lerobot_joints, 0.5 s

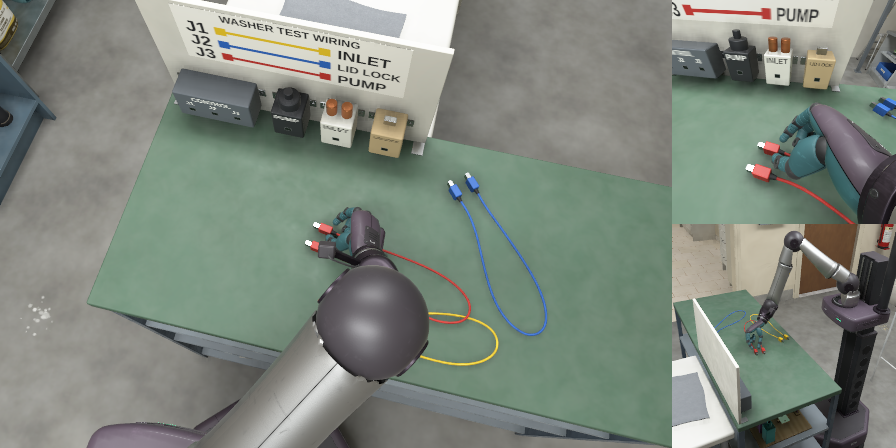R joints 33 56 8 107 112 38 -116, 554 -62 31, 13 56 -82, 99 -15 6, 10, tips 15 29 124, 15 64 125, 6 44 74, -10 40 66, -22 39 60. Torso joints 808. Base. Camera 216 -147 987, 34 8 -94, 23 -97 0
{"j1.pos": 33.0, "j2.pos": 56.1, "j3.pos": 7.9, "j4.pos": 107.3, "j5.pos": 111.7, "j6.pos": 38.1, "j7.pos": -116.3, "grip.pos": 10, "thumb_x.pos": 14.7, "thumb_y.pos": 29.0, "thumb_z.pos": 124.1, "index_x.pos": 15.1, "index_y.pos": 64.4, "index_z.pos": 124.9, "middle_x.pos": 6.4, "middle_y.pos": 43.5, "middle_z.pos": 74.5, "ring_x.pos": -10.0, "ring_y.pos": 40.3, "ring_z.pos": 65.9, "little_x.pos": -21.8, "little_y.pos": 39.5, "little_z.pos": 59.9, "t1.pos": 807.6, "forward.pos": 0.0, "left.pos": 0.0, "turn_left.pos": 0.0}

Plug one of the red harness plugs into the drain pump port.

{"j1.pos": 31.5, "j2.pos": 58.4, "j3.pos": 8.1, "j4.pos": 106.9, "j5.pos": 115.7, "j6.pos": 38.3, "j7.pos": -119.9, "grip.pos": 11, "thumb_x.pos": 14.8, "thumb_y.pos": 28.9, "thumb_z.pos": 124.2, "index_x.pos": 14.8, "index_y.pos": 65.0, "index_z.pos": 125.0, "middle_x.pos": 6.3, "middle_y.pos": 43.4, "middle_z.pos": 74.5, "ring_x.pos": -10.1, "ring_y.pos": 40.4, "ring_z.pos": 65.4, "little_x.pos": -21.6, "little_y.pos": 39.5, "little_z.pos": 60.0, "t1.pos": 807.6, "forward.pos": -0.1, "left.pos": -0.1, "turn_left.pos": 0.0}
